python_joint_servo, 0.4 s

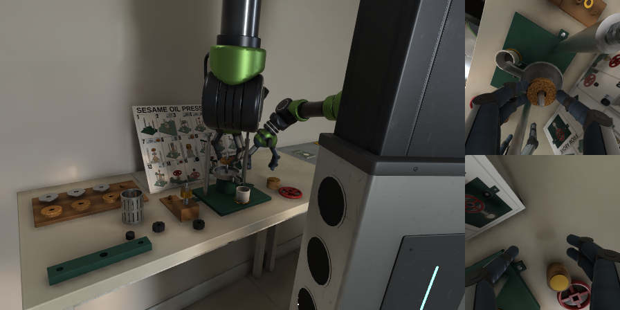R joints -19 18 59 42 -65 86, 558 8 877, 14 2 -99, 10 -100 0, 76, tips 0 -47 146, 12 46 147, -12 46 147. L joints -19 -7 102 -38 -81 -109, 442 165 948, 0 0 -100, 64 77 0, 41, tips 0 29 146, 12 -29 147, -12 -29 146. Torso joints 816. Base. Camera -403 313 1242, 93 -18 -31, -17 -98 8
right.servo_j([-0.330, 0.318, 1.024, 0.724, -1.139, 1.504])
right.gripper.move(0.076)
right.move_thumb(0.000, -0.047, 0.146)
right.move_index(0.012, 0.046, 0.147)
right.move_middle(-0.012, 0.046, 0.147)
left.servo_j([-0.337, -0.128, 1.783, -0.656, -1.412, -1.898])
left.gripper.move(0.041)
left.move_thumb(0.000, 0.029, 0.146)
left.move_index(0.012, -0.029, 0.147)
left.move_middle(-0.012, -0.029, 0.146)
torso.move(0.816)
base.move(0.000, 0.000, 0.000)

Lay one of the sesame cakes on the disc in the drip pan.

right.move_index(0.012, 0.047, 0.147)
right.move_middle(-0.012, 0.047, 0.147)
left.servo_j([-0.338, -0.126, 1.676, -0.672, -1.321, -1.825])
left.gripper.move(0.026)
left.move_thumb(0.000, 0.023, 0.145)
left.move_index(0.012, -0.024, 0.146)
left.move_middle(-0.012, -0.024, 0.146)
